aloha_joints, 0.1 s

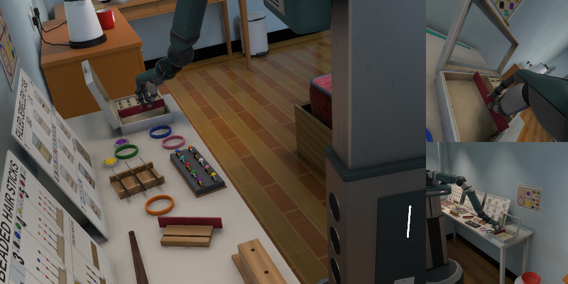R joints -47 90 64 -26 2, 519 518 53, 16 20 -97, 68 69 26, 0, tips 16 38 124, 21 59 126, 3 45 126. Torso joints 881. Base. Camera -865 408 615, 88 -5 -47, -13 -98 -14
[-0.821, 1.570, 1.120, -0.457, 0.034, 0.00, 0.016, 0.038, 0.124, 0.021, 0.059, 0.126, 0.003, 0.045, 0.126, 0.881, 0.000, 0.000, 0.000]

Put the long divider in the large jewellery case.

[-0.820, 1.571, 1.120, -0.458, 0.035, 0.00, 0.014, 0.052, 0.119, 0.021, 0.056, 0.125, 0.006, 0.036, 0.120, 0.881, 0.000, 0.000, -0.001]
